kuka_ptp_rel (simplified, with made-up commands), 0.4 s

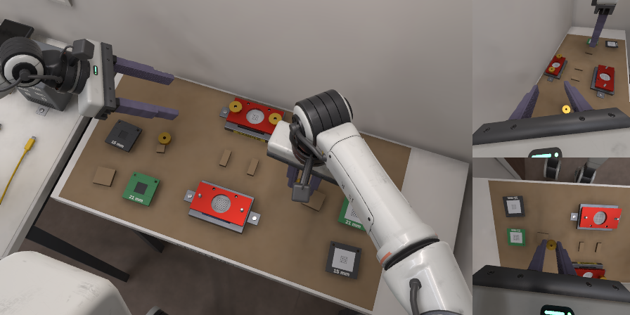R joints 116 8 -119 71 -57 78 -132, 525 -43 76, 0 0 -100, -8 100 0, 25. L joints 73 75 -66 105 -72 52 -26, 541 257 115, 49 -59 -64, -77 -64 0, 67. Torso joints 288. Camera 252 -98 844, 31 22 -92, 51 -86 -4

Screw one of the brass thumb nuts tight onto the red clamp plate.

R: PTP_REL {A1 3.20, A2 -3.69, A3 3.50, A4 9.69, A5 0.40, A6 -2.60, A7 0.94}
R: GRIP(16.3)
L: PTP_REL {A1 0.10, A2 0.02, A3 0.06, A4 -0.02, A5 0.06, A6 0.12, A7 0.03}
SET_torso({t1 -1.0})
